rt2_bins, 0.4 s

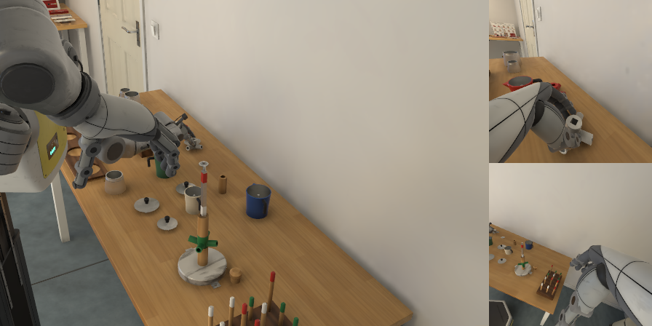R 363 -462 690, -11 24 -96, 90 43 0, 104, tips 9 -10 133, 25 112 135, 7 113 135, -11 113 131. L 442 810 38, 63 13 -77, 20 -98 0, 37, tips 14 -23 134, 26 -76 136, 7 -76 136, -11 -44 71. Base. Camera 470 -1054 1059, 9 85 -52, 100 -7 6

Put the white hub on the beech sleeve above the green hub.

0 128 128 128 128 128 128 0 128 128 128 128 128 128 128 128 128 128 128 128 129 128 126 128 128 128 222 128 126 128 128 133 128 128 134 128 128 128 128 128 128 128
